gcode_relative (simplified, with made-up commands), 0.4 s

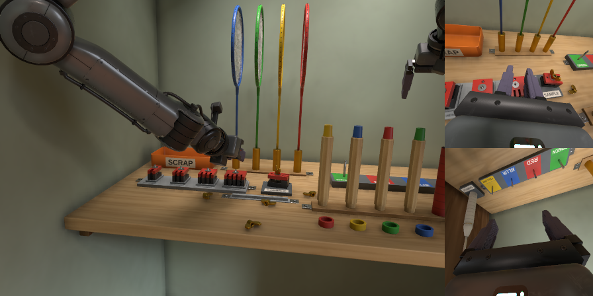R 460 -255 268, 57 -8 -82, 16 99 2, 94. L 435 210 95, 87 -23 -43, -26 -97 0, 26. Base. Camera -450 80 318, 96 18 -22, 19 -98 1

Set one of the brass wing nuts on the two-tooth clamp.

T2 G91 G1 X0.4 Y-0.2 Z8.8 A0.0 B0.0 C0.0 S53.1
